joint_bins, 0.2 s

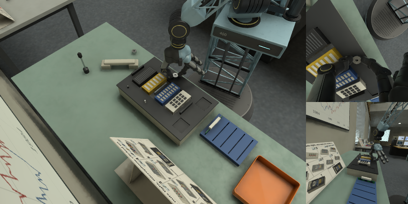R joints -31 33 -62 133 47 41 165, 481 -168 102, 0 0 -100, -62 78 0, 21, tips 0 -24 176, 30 126 155, 0 20 178, -30 124 158. Torso joints 480. Base. Camera 1115 100 899, -46 -30 -84, -50 87 -3

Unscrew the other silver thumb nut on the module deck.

137 119 140 128 115 121 84 10 128 128 128 128 128 128 128 128 128 128 128 128 128 128 128 128
